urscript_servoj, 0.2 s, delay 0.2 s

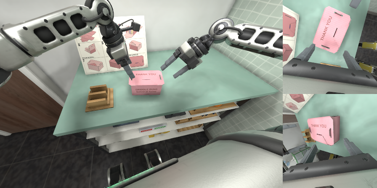R joints 96 82 -95 111 -60 63 30, 413 -270 925, 20 59 -78, -7 -78 -62, 88. L joints 92 5 -81 73 -83 82 -30, 471 -95 945, -1 -33 -94, -99 14 -4, 93. Torso joints 327. Base. Head -19 50. Camera 113 -25 1195, 61 -21 -77, -32 -95 0
servoj([1.6754, 1.4356, -1.6609, 1.9365, -1.0532, 1.1020, 0.5196]) # right
rq_move(52) # right
servoj([1.6121, 0.0935, -1.4169, 1.2802, -1.4465, 1.4225, -0.5236]) # left
rq_move(38) # left
set_torso([0.327])
set_base([0.000, 0.000, 0.0000])
set_head([-0.3302, 0.8731])

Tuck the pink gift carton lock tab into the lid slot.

servoj([1.7449, 1.5140, -1.5816, 1.9959, -1.0805, 1.2546, 0.4112]) # right
rq_move(0) # right
servoj([1.5925, 0.3625, -1.3742, 1.5168, -1.4386, 1.3826, -0.3637]) # left
rq_move(0) # left
set_base([0.000, 0.000, 0.0001])
